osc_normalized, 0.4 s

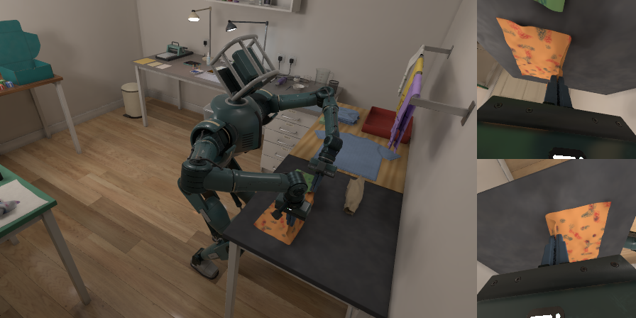R 434 -275 861, 2 20 -98, -100 4 -2, 2. L 446 -46 858, -3 -64 -76, 100 -4 -1, 2. Base. Camera 579 -985 1592, -38 73 -57, 86 50 6

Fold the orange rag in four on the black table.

[-0.217, 0.015, -0.051, 0.005, 0.007, -0.016, 1.00, -0.199, 0.011, -0.052, 0.003, 0.007, -0.017, 1.00, 0.000, 0.000, 0.000]
